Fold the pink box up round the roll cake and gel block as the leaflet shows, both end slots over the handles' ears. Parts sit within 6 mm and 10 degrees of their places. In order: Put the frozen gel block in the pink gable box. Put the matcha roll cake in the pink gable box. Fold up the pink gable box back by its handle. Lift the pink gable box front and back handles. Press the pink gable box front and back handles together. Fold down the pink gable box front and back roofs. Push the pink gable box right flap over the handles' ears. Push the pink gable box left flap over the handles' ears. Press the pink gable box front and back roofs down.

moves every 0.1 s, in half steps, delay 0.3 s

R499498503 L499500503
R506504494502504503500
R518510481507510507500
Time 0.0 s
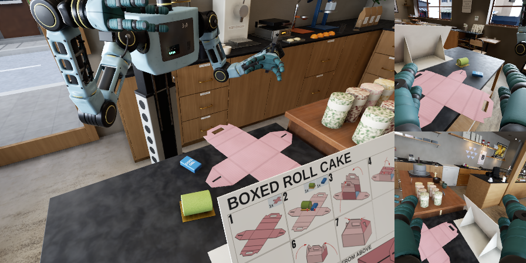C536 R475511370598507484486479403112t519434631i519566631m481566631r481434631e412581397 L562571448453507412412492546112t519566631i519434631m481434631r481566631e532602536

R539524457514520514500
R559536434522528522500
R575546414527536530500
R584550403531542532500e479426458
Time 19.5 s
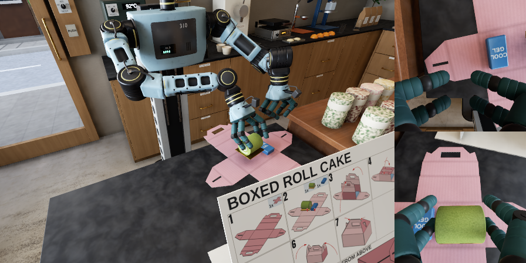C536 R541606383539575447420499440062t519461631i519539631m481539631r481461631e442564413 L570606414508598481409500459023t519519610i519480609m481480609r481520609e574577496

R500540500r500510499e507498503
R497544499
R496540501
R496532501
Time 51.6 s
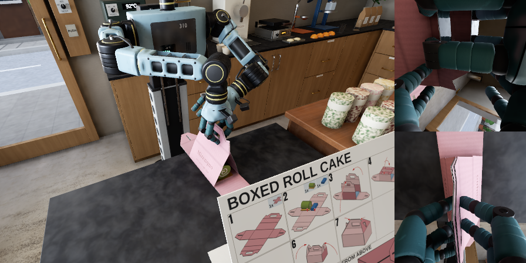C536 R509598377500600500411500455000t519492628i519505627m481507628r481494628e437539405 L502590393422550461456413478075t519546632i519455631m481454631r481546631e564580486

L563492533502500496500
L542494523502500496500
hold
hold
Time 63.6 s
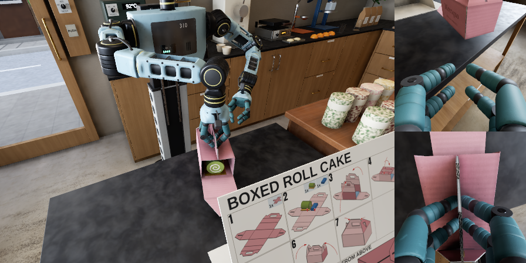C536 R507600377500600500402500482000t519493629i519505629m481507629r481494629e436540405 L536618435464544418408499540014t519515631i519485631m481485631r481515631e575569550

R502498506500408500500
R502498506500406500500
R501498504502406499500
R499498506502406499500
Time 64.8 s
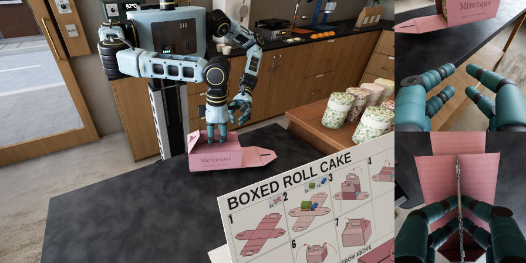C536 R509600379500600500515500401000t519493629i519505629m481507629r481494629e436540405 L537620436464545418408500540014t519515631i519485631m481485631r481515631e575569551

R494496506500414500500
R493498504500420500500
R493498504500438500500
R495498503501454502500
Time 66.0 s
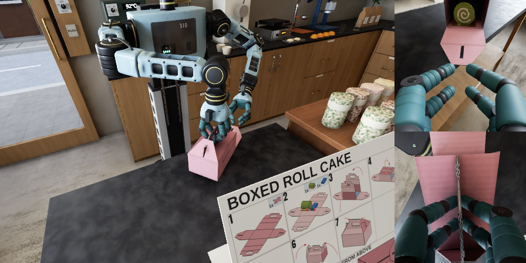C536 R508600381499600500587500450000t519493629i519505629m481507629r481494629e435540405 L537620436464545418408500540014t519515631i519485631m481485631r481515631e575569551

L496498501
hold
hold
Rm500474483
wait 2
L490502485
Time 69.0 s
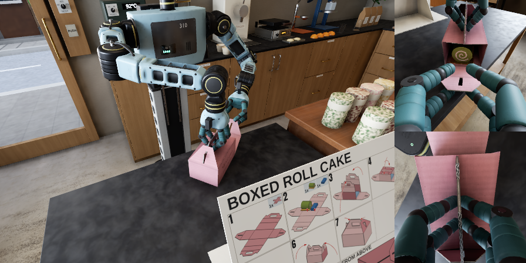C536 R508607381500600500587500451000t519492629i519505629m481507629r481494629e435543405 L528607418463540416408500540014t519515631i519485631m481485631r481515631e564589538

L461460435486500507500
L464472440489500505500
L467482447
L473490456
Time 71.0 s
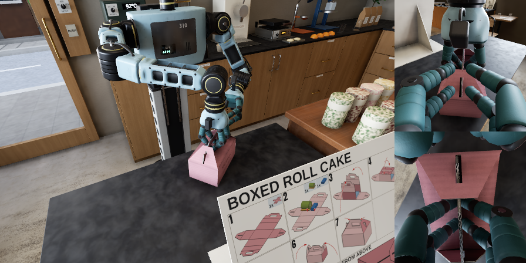C536 R508607381500600500587500451000t519492629i519505629m481507629r481494629e435543405 L519594402461526411408500540014t519515631i519485631m481485631r481515631e557597524

hold
Rt500511495i500480488m500479487r500519489 Lt500506500i500494500m500494500r500506500
Rt500504499i500493497m500492497r500507497 Lt500508500i500492500m500492500r500508500
Rt500499500i500501500m500501500r500499500
Rt500497500i500503500m500503500r500497500
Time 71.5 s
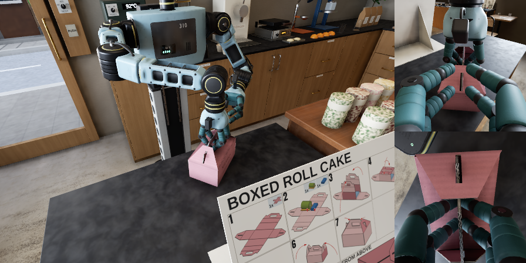C536 R508607381500600500587500451000t519492629i519505629m481507629r481494629e435543405 L520594403461526411408500540014t519515631i519485631m481485631r481515631e557596525

Rt500495500i500505500m500505500r500495500 Li500498500
Rt500486500i500515500m500514500r500486500
Rt500488501i500515501m500514501r500486501
Rt500492501i500511501r500490501
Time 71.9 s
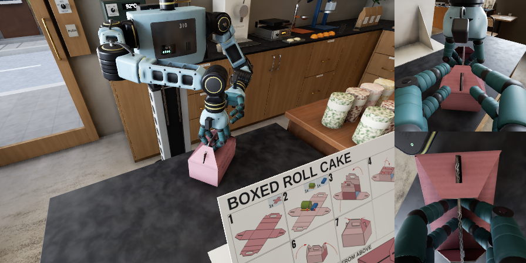C536 R508607381500600500587500451002t519490630i519508630m481509630r481491630e435543405 L520594404461526411408500540029t519523631i519478631m481477631r481523631e557596525

Ri500507501m500508501
Ri500505502
R498498501i500505501m500505501 L501498502
R498486501i500504501 L514490503
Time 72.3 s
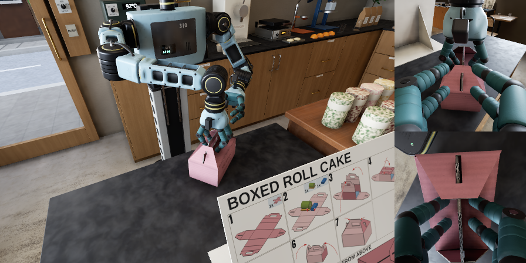C536 R508607381500600500587500451027t519478631i519521630m481521630r481478631e435543405 L520594404461526411408500540030t519523631i519477631m481477631r481523631e557596525

R498468501i500504501m500502501 L534482504
R499442503i500501500m500499500 L559468506
R498420504i500498500m500497500 L583454509
R497406507499502498500 L593448510
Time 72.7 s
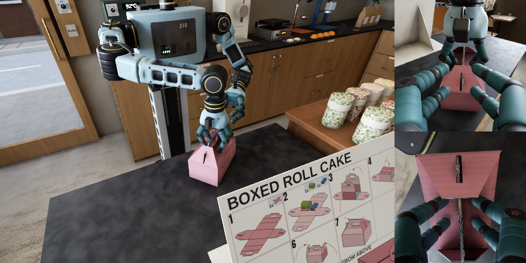C536 R508606381500600500587500451032t519477631i519525631m481526631r481477631e435542405 L521593404461526411408500540030t519523631i519477631m481477631r481523631e559595526

R489402512498504497500 L595446509
R466404532492512488500 L578456505
R440410554485520481500 L557466506
R421418572481526474500e370460488 L529478504
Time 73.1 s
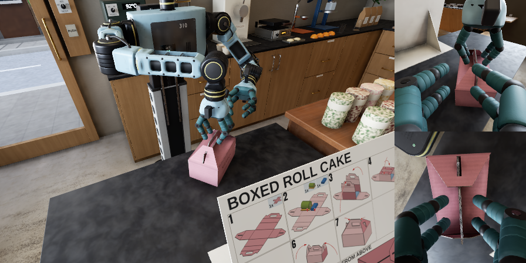C536 R508593381501600499587499450031t519477631i519524631m481524631r481477631e433536404 L534587405461526411408500540030t519523631i519477631m481477631r481523631e570587528

R415428578479528473500
R430446568484524477500
R450462551489518483500
R472480531
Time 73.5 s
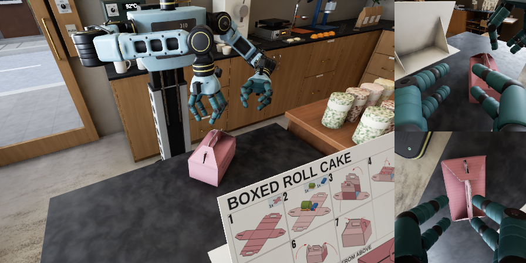C536 R498578390513598488579483441030t519477631i519523631m481523631r481477631e415530402 L543581405461526412408499540030t519523631i519477631m481477631r481523631e574582529

R486490514
hold
hold
hold
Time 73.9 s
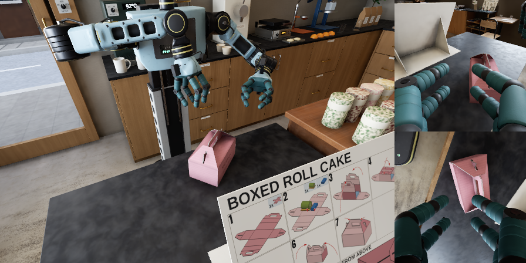C536 R492573396519596481573474436030t519477631i519523631m481523631r481477631e405528403 L544581405461526411408500540030t519523631i519477631m481477631r481523631e574582529

hold
hold
hold
hold
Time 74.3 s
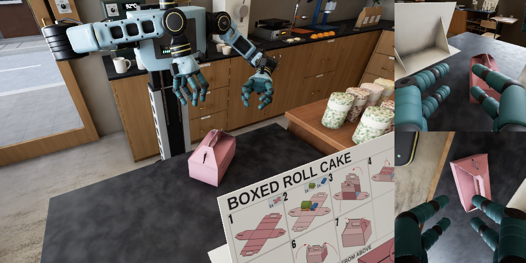C536 R491573396518597482572474436030t519477631i519523631m481523631r481477631e405528403 L544581405461526411408500540030t519523631i519477631m481477631r481523631e574582529

hold
hold
hold
hold
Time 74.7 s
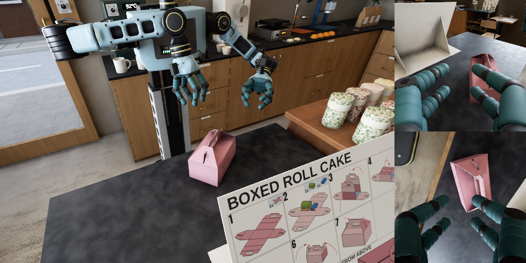C536 R492573396518597482572474436030t519477631i519523631m481523631r481477631e405528403 L544581405461526411408500540030t519523631i519477631m481477631r481523631e574582529

done
